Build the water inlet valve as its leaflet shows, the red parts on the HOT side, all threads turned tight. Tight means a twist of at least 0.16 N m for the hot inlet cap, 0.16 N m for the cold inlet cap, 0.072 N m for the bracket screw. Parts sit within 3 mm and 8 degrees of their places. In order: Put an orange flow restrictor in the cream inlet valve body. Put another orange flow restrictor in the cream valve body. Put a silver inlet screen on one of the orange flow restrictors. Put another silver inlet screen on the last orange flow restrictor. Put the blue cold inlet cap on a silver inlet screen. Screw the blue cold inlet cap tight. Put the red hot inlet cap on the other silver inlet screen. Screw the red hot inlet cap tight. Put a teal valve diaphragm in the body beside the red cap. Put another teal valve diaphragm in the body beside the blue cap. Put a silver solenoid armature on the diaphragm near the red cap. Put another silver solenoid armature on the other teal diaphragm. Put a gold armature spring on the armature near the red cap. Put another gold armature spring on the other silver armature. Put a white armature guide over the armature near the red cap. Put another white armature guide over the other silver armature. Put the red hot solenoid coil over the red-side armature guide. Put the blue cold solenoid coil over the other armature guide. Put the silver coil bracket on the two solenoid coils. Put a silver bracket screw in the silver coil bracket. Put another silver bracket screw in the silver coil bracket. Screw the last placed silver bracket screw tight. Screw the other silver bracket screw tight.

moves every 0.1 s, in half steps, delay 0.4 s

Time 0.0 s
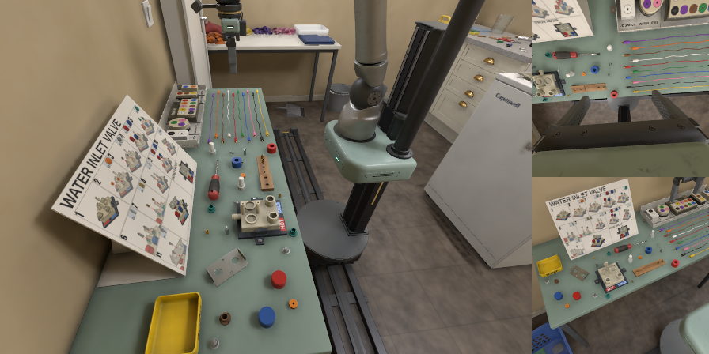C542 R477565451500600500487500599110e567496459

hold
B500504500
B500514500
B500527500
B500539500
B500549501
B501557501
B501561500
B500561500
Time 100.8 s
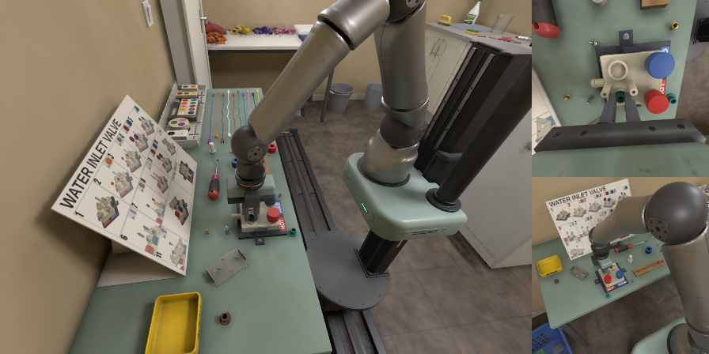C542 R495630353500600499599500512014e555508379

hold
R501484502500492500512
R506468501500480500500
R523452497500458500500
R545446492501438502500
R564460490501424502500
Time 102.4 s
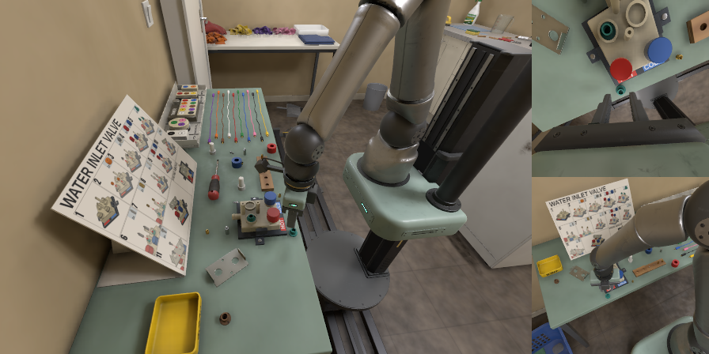C542 R523628349500600500520500598031e569500386

hold
hold
hold
R500510500
R500518500
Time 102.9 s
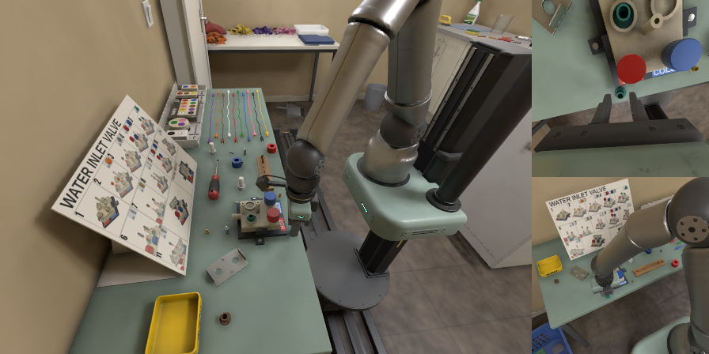C542 R524634349500600500505500600031e564502384

R500518500
R500514500
R500508500
hold
R500500500
hold
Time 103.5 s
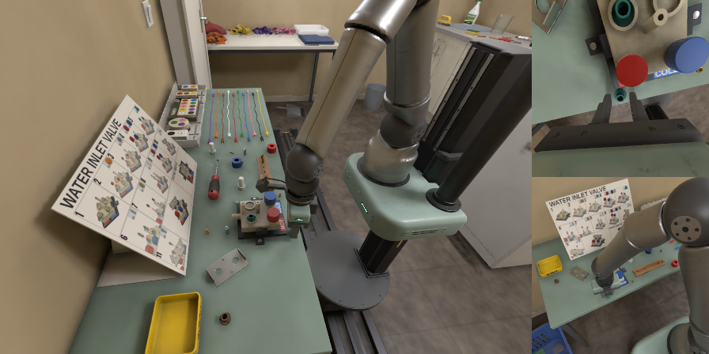C542 R524637349500600500505500600031e562504382

R500500500500500500480
hold
hold
hold
hold
R500500500500500500496
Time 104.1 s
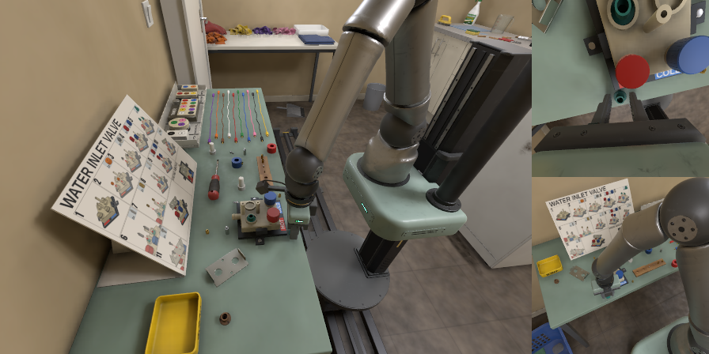C542 R524638349500600500505500600017e561504382

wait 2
R500484500
R498466501
R495442504500498500500
R485426507500494500500
R464424519500492500500
R443434531500490500500
R425456541500488500500
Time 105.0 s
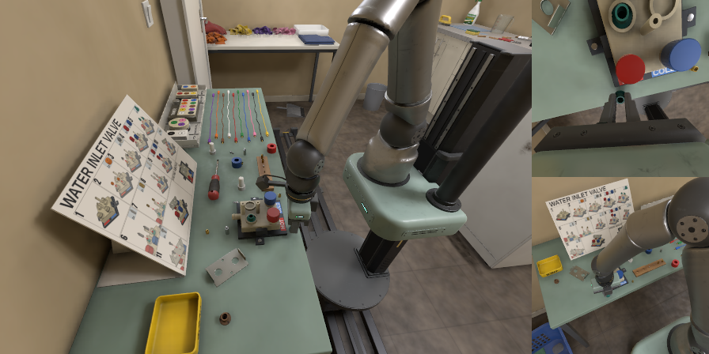C542 R523633349500600500505500600014e563502384

R416476545500488500500
R416496545500490500500
R426510542500490500500
R446530531500492500500
R464542519501494502500
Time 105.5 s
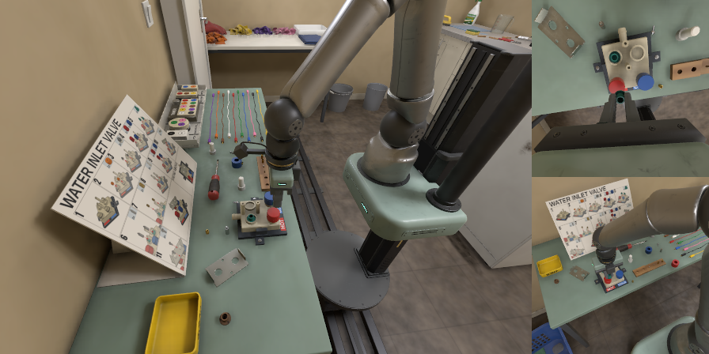C542 R509616357500600500496500600014e570498392

R482542507
R496536501
R500526500
R500516500
hold
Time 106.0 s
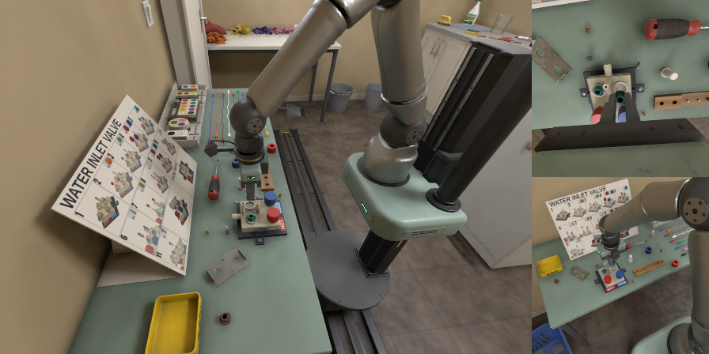C542 R494623366500600500488500599014e557504393

hold
hold
R500502500
R500504500
R500504500
hold
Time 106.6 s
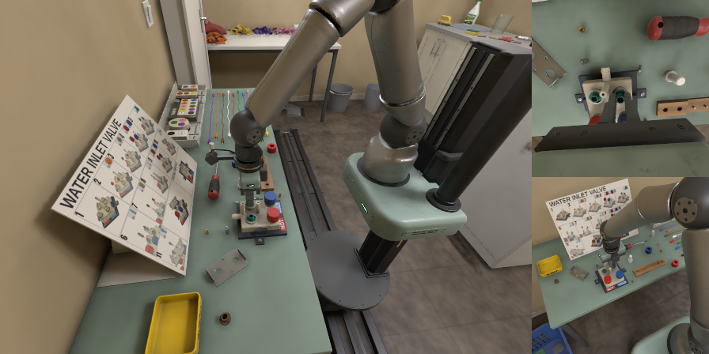C542 R494628366500600500488500599014e553506392

R500506500
R500510500
R500510500
R501506502
hold
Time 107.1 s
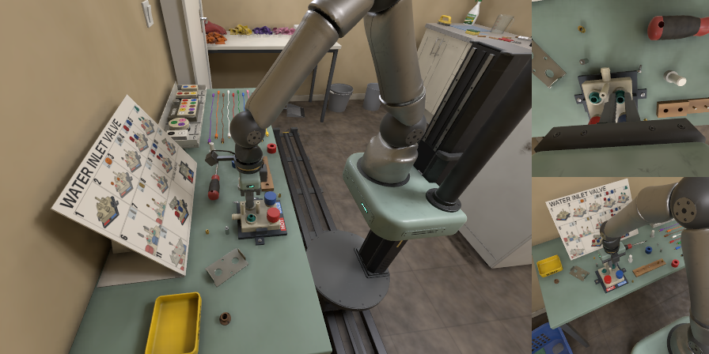C542 R494628366500600500488500599014e553506392

R500502500
hold
hold
R500500500500500500510
R500500500500500500506
hold
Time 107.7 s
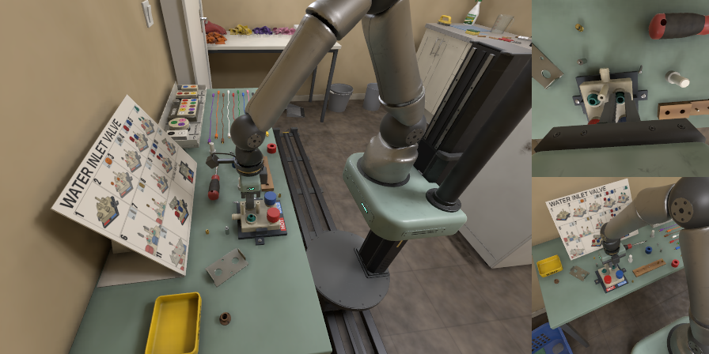C542 R494630366500600500488500599014e552507392

hold
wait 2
R500484503500500500506
R499470511
R494474543
R489486578
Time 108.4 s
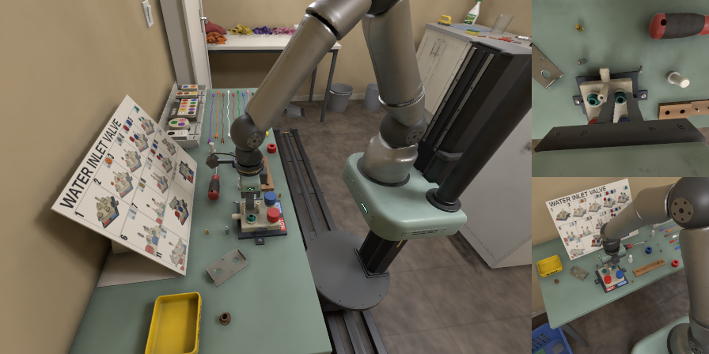C542 R494630366500600500488500599020e552507392

R487494598
R488498603
R488500605
R486500607
R486500607
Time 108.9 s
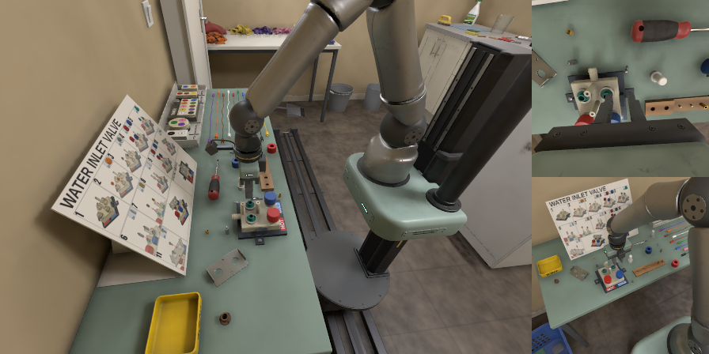C542 R493626372500600500488500599026e555505396

R488500605
R488500603e495508548
R488500600e492510548
R489504591
R489508578
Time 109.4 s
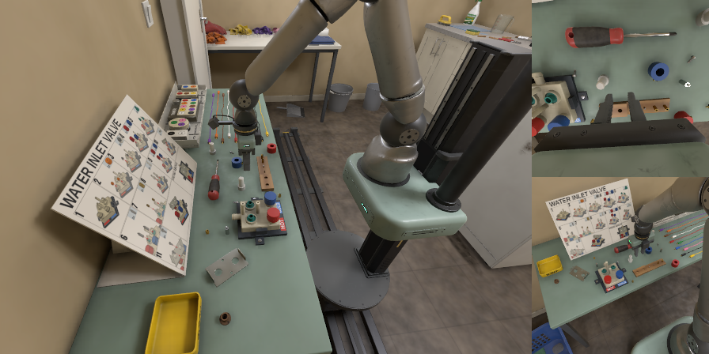C542 R489625404500600500488500599026e555504408

R492514563
R495520545
R496522524
R498520510
R500512503
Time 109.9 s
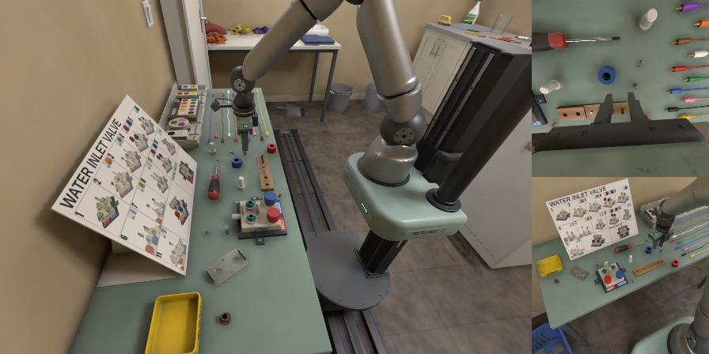C542 R486626430500600500488500599026e553507419

hold
hold
hold
R500514500
R500528500
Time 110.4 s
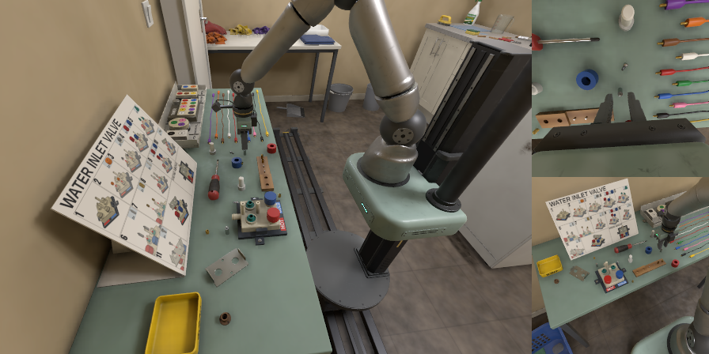C542 R485631437500600500488500599026e549510423

R500530500
R500522500
R500512500
hold
hold
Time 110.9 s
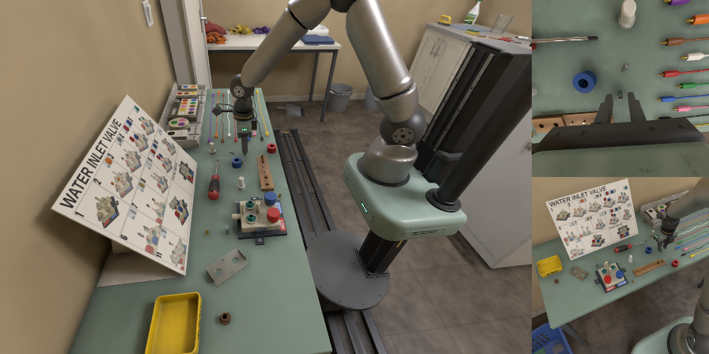C542 R485635437500600500488500599026e547511423

R500498500500500500482
hold
R500500500
hold
hold
R500500500500500500497
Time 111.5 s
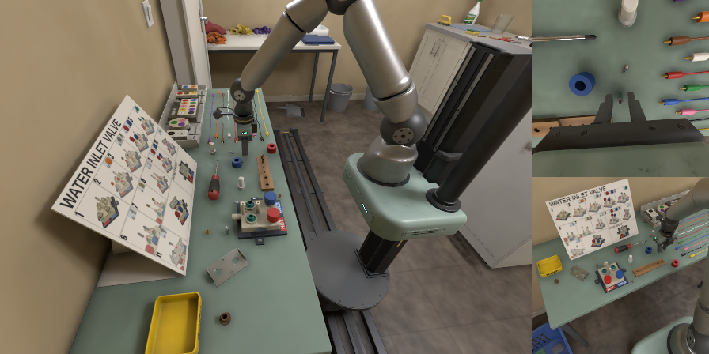C542 R485637437500600500488500599026e546512423

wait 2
R500484497
R501466492
R503450472
R505442449
R509448426
R512462407
R512474400
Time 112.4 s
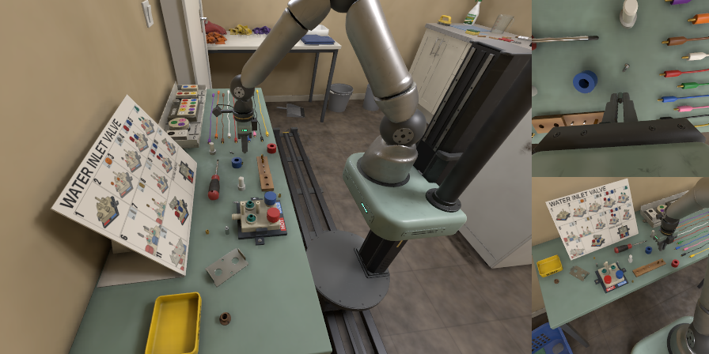C542 R485633436500600500488500599009e548511422

R513482399
R512490397
R511494396
R514498396
R515500398
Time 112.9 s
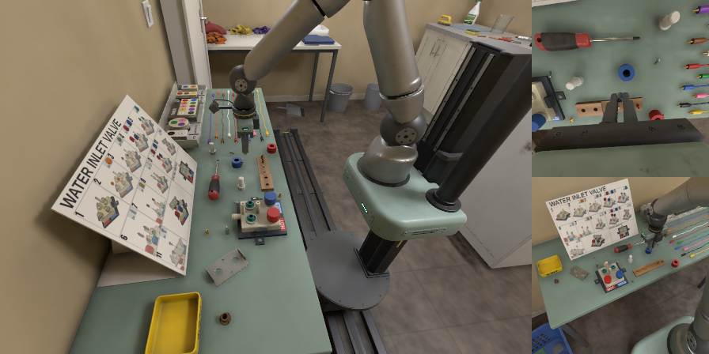C542 R488621415500600501488499599009e557504412

R512500397
R512500397
R513500402
R511500412
R508502424
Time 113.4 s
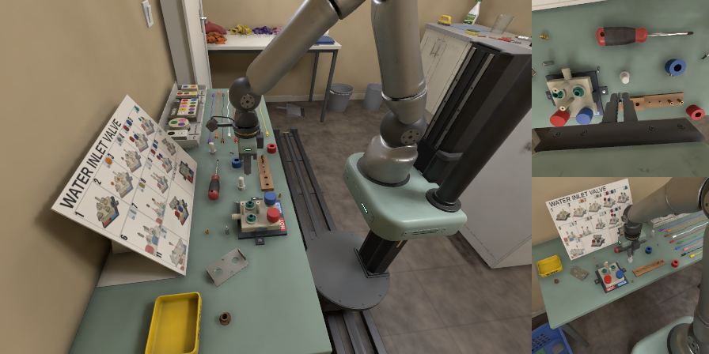C542 R491619386500600501488499599009e559502402

R508506437
R506514454
R503520472
R500518487
R501512494
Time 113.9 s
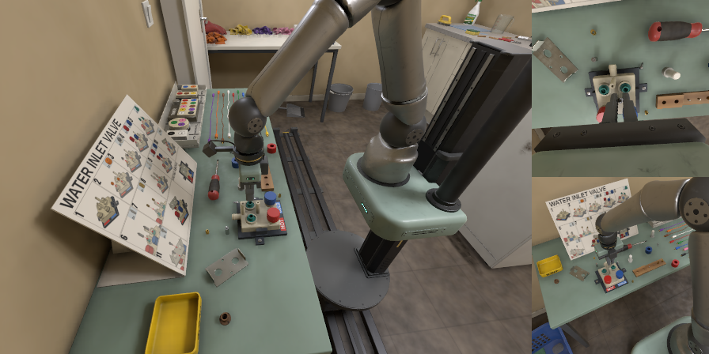C542 R494620361500600501488499599009e557504392

R502506499
hold
hold
hold
R500502500
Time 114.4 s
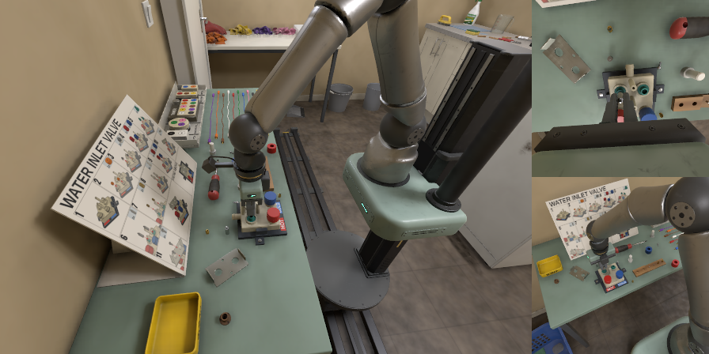C542 R495624354500600500488500599009e554506388

hold
R500504500
R500504500
R500508500
R501514502
R501514502
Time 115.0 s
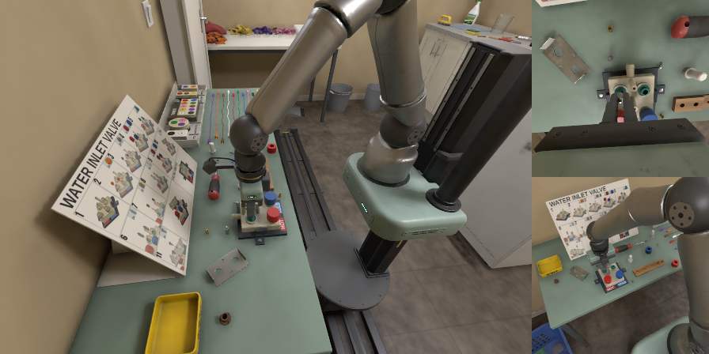C542 R495624354500600500488500599009e554506388

R500512500
hold
hold
hold
R498500501500500500506
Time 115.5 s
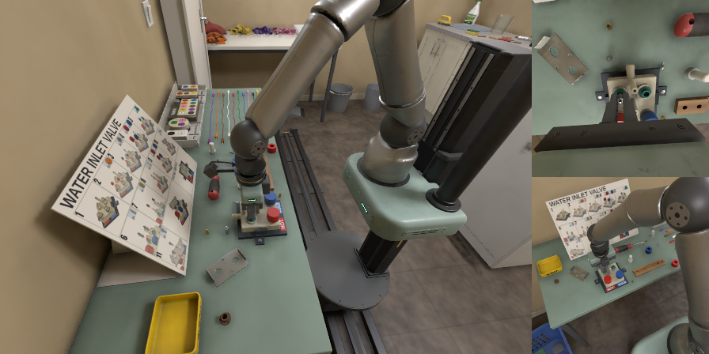C542 R495627354500600500488500599009e552507388

hold
R500500500
hold
hold
hold
R500484500500500500511
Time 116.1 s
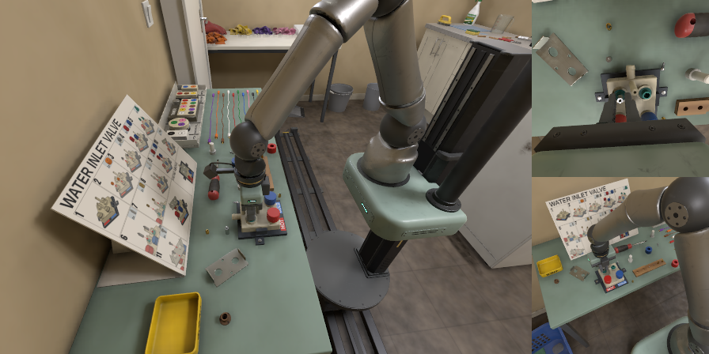C542 R495628354500600500488500599015e552508388

R499462498
R493436498
R482426494
R452454482
R429500473
R434542476
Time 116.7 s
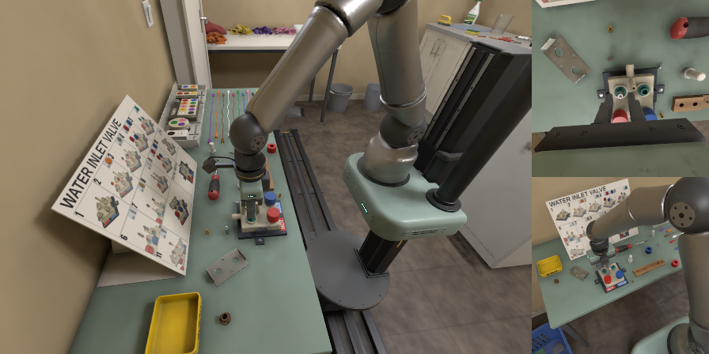C542 R495622354500600500488500599026e554506388

R459560484
R478562492
R490554498
R497538500
R500526500
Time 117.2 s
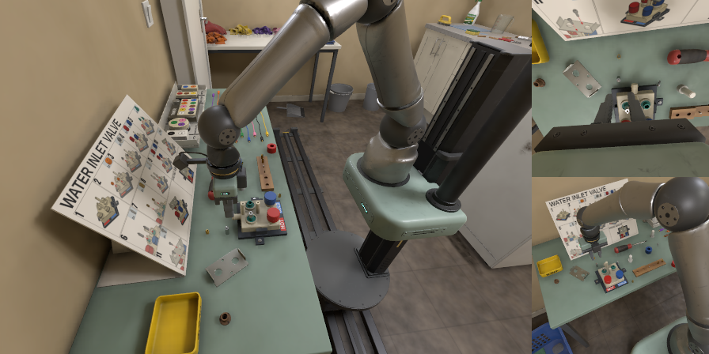C542 R481619349500600500488500599026e548510387

R500514500
hold
hold
R500514500
R500528500
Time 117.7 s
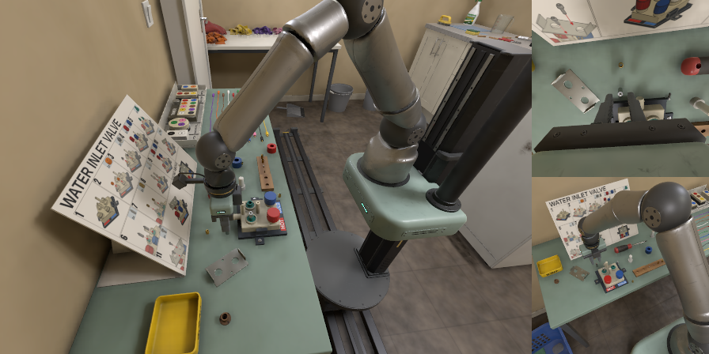C542 R479630348500600500488500599026e541516384

R500528500
R500522500
R500512500
hold
hold
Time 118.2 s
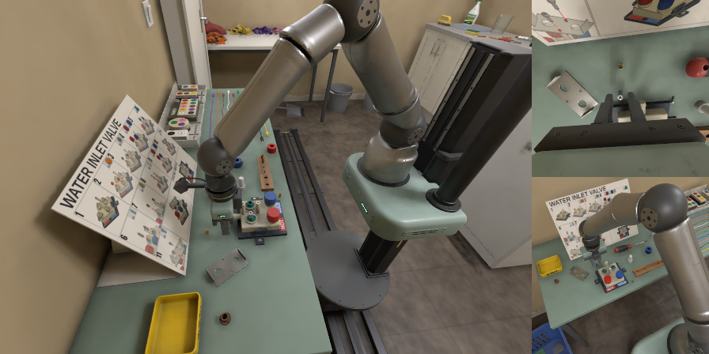C542 R479635348500600500488500599026e540518383

hold
R500500500500500500483
hold
hold
R500500500500500500497
hold
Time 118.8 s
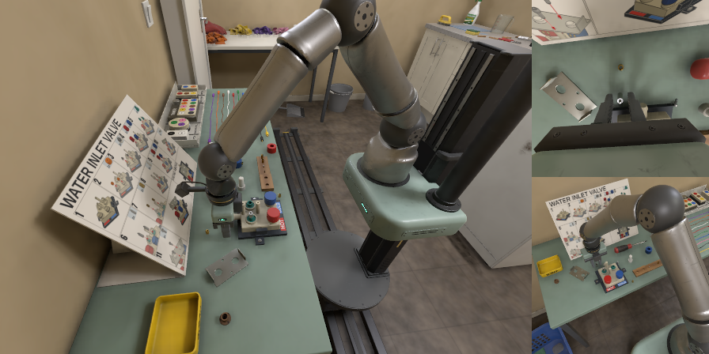C542 R479637348500600500488500599026e538519382

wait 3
R500486500
R500468500
R503444503
R508426509
R523422528
R537434545
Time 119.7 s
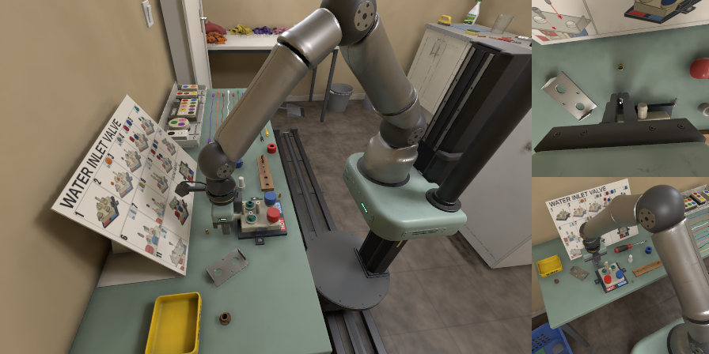C542 R479636348500600500488500599009e539519383

R545458556
R548484559
R540510550
R530526537
R515532521
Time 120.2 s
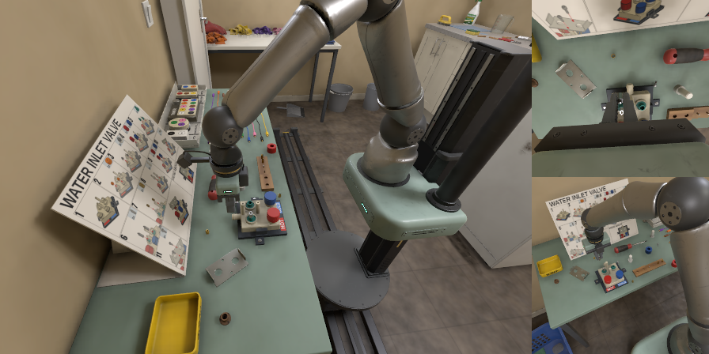C542 R484618354500600500488500599009e550508389

R506532511
R501524502
R502514499
hold
hold
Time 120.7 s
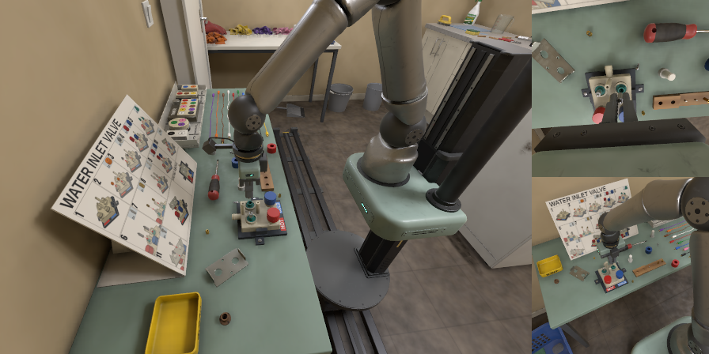C542 R493620365500600500488500599009e557504394

hold
R500510500
R500518500
R500518500
R500514500e488506507
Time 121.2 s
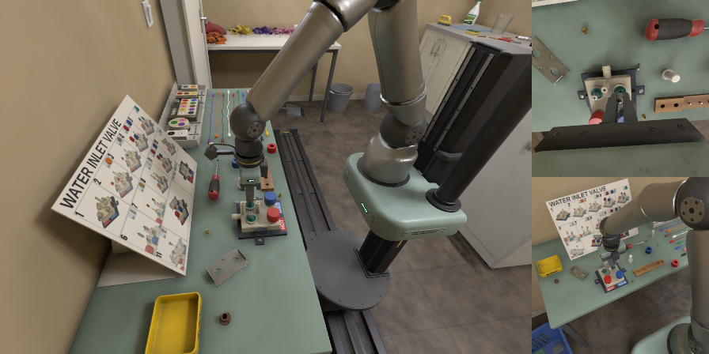C542 R494624366500600500488500599009e555505393

R500508500e492504509
Re498502501
R500500500
hold
R500500500500500500506
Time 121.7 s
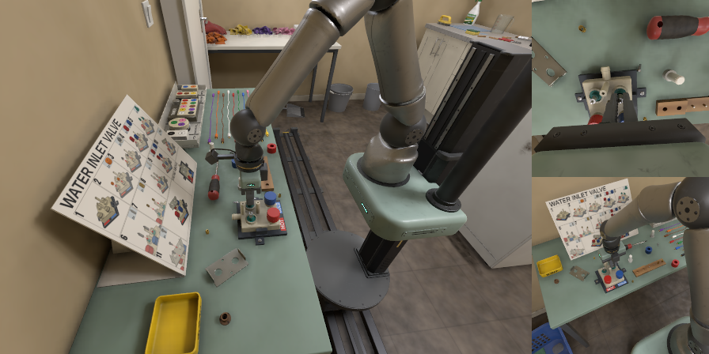C542 R494628366500600500488500599009e553506393

hold
hold
hold
hold
hold
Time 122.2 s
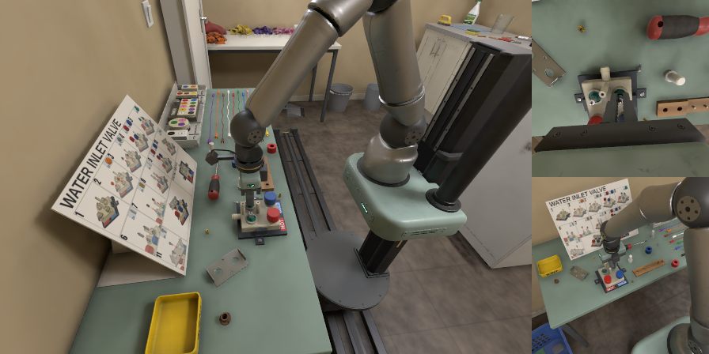C542 R494628366500600500488500599011e553506394

R500486500500500500511
R497468500
R491446495
R477434485
R455444470
R435466458
R423494449
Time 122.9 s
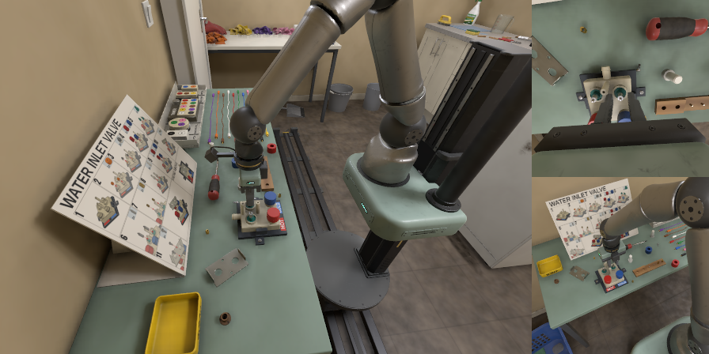C542 R494625366500600500488500599026e555505394

R423516449
R431540456
R445556464
R463564476
R479564486498498501500
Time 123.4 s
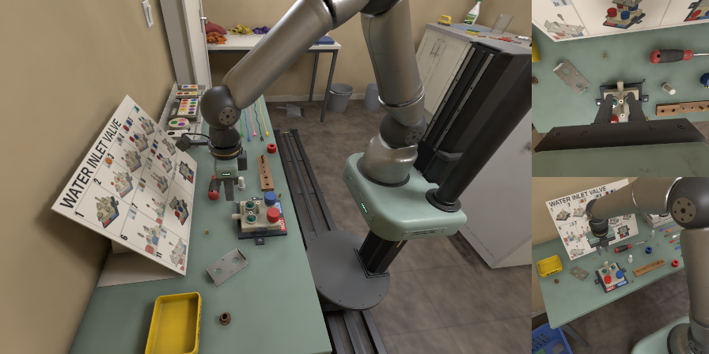C542 R480613357500600500488500599026e550509391

R489554493
R496544498
R499532498
R500522500
R500510500
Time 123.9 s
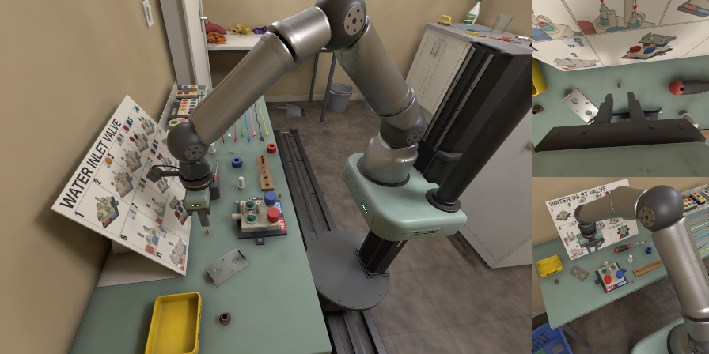C542 R466628348500600500487500599026e535522384

hold
hold
R500510500
R500518500
R500520500
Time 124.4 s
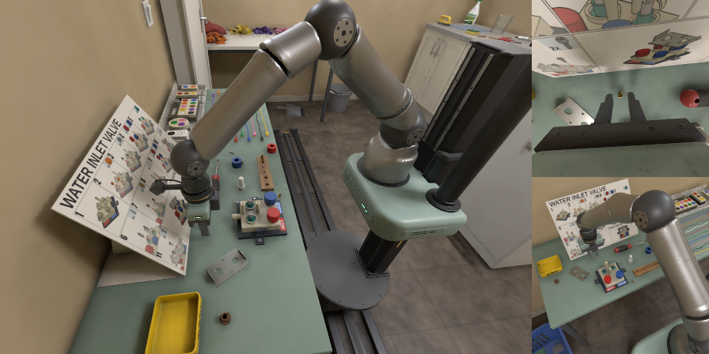C542 R466636348500600500487500599026e532526383

R500516500
hold
R500502500
hold
hold
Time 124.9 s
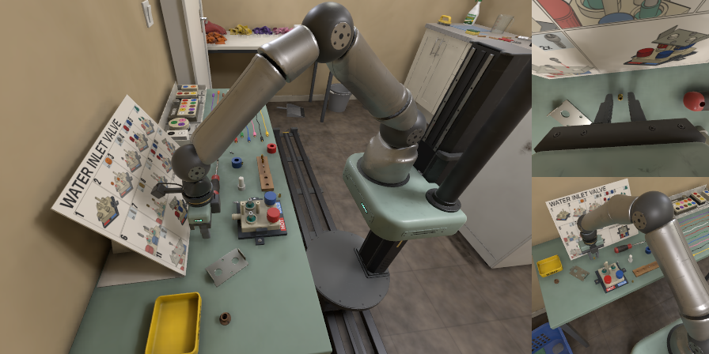C542 R466638348500600500487500599026e531527383

R500500500500500500482
hold
hold
hold
hold
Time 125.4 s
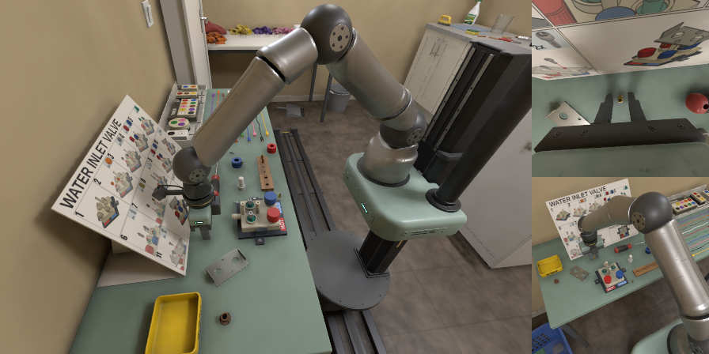C542 R466640348500600500487500599026e530528382

hold
R500484500
R503466500
R513444503
R525430505
R550426511
R568438514
R578456517
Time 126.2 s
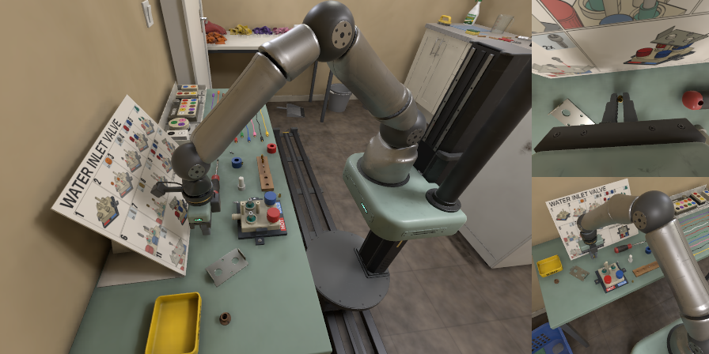C542 R466636348500600500487500599009e532526383

R578476517
R571490514
R558500512
R540512508
R522522505
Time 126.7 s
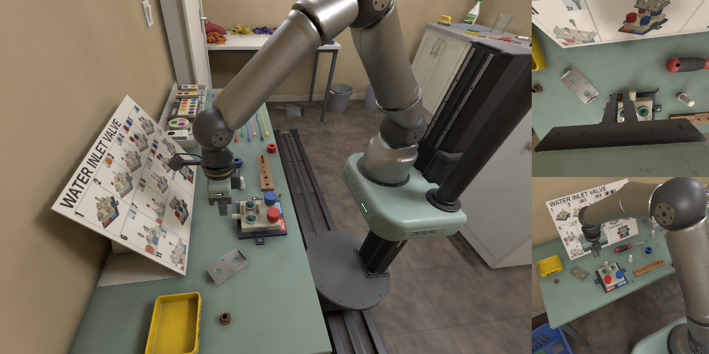C542 R478620350500600500487500599009e547511388

R510520502
R503514500
hold
hold
R500500500
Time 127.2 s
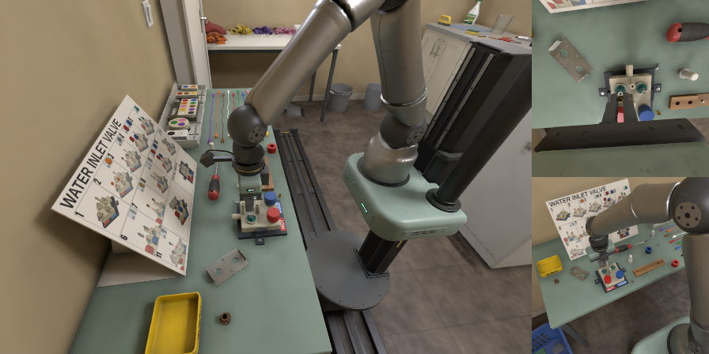C542 R495620354500600500487500599009e556505390

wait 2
R500502500
hold
R500502500
R500502500
R500506500
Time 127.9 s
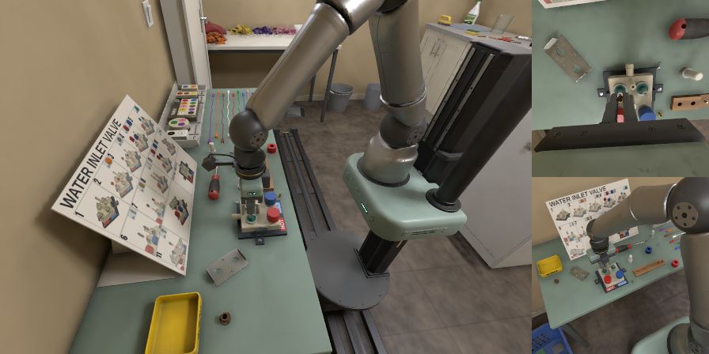C542 R495622354500600500487500599009e555506389

R500508500
R500508500
R500508500
hold
hold
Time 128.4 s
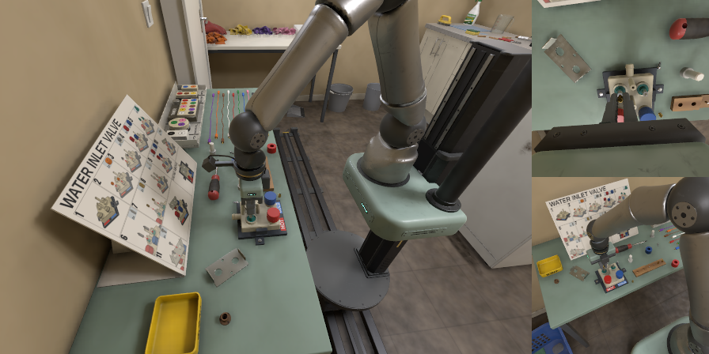C542 R495623354500600500487500599009e554506389

hold
R500500500500500500506
hold
hold
hold
